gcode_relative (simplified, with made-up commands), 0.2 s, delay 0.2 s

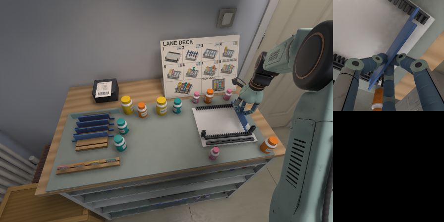R 482 -218 940, 0 4 -100, -4 -100 -4, 1, tips 0 -10 147, 6 5 146, -6 5 146. Base. Head -9 50. Camera 49 198 1518, 64 -10 -76, -15 -99 0

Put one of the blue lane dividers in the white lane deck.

G91 G1 X-1.6 Y-11.3 Z-3.0 A0.2 B1.5 C0.0 S0.0
